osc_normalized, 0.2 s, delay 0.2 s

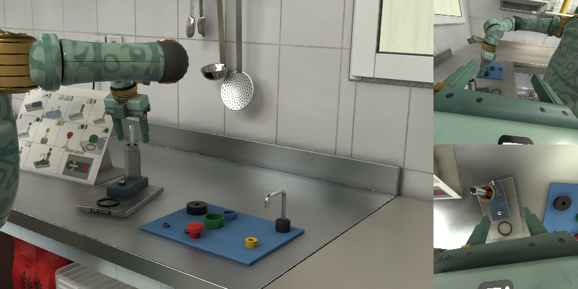R 504 -109 189, 28 7 -96, 23 -97 0, 66. L 399 149 351, -5 -100 -7, -99 6 -12, 110. Base. Camera -638 -1153 546, 80 54 -24, 56 -83 1

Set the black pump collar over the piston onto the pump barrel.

[-0.018, -0.243, -0.157, -0.021, 0.096, 0.025, -0.20, 0.000, 0.000, 0.000, 0.000, 0.000, 0.000, -1.00, 0.000, 0.000, 0.000]
